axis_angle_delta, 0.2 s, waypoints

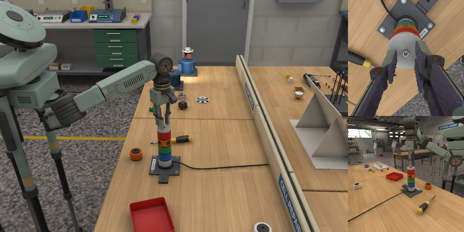R 714 -79 227, 0 0 -100, -76 -65 0, 24. Base. Camera 837 -1132 848, -7 87 -49, 100 7 -2

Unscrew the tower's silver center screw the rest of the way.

position: 0.1 0.1 -0.9; rotation: -0.72 0.44 0.54 0.2
base: 0.0 0.0 0.0
